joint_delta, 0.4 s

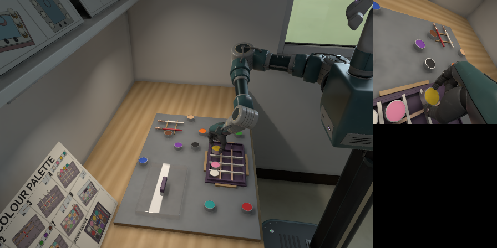R joints 89 24 -108 117 -123 103 -40, 459 -43 77, 0 0 -100, 71 -70 0, 18, tips 16 24 124, 15 69 125, 6 44 63, -10 42 56, -22 42 51. Torso joints 635. Base. Camera 475 836 798, 10 -81 -57, -99 -13 1

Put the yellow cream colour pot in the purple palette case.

R522457467476523471528485t501517496i502483496m500500500r500499501l500500500 T496 B500500500
